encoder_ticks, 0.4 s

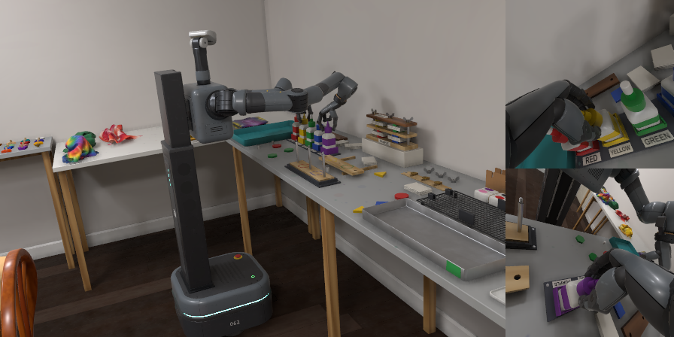R joints 77 38 -57 59 116 -102 -94, 610 -116 131, 1 0 -100, -71 71 0, 34, tips 16 21 124, 26 72 125, 6 71 125, -13 40 66. L joints 54 58 -55 116 41 -84 75, 610 148 131, 1 0 -100, -99 -16 -1, 34, tips 17 -21 124, 26 -71 125, 6 -73 124, -13 -40 66. Torso joints 588. Base. Camera -482 -2172 669, 30 91 -29, 93 -34 -10
2925,2480,1395,2723,3372,888,974,34,16,21,124,26,72,125,6,71,125,-13,40,66,2667,2708,1422,3367,2517,1096,2904,34,17,-21,124,26,-71,125,6,-73,124,-13,-40,66,588,0,0,2048

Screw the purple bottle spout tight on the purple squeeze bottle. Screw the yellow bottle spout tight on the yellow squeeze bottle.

2854,2606,1411,2922,3361,1100,1271,16,17,25,123,26,68,125,6,67,125,-13,41,66,2642,2777,1454,3366,2655,1297,2579,15,17,-24,124,25,-67,125,6,-68,125,-13,-40,66,589,0,0,2048
